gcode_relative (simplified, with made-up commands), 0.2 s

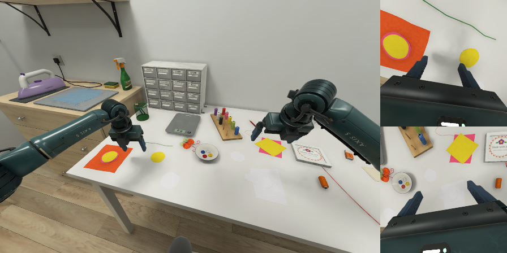R 477 -308 182, 41 -8 -91, -17 -98 1, 110. L 576 211 68, 15 -5 -99, -10 -99 4, 75. Base. Camera 117 -5 499, 82 -5 -58, -6 -100 0

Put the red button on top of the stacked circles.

T2 G91 G1 X-2.7 Y-47.3 Z-0.4 A-0.9 B-2.7 C-4.0 S75.1
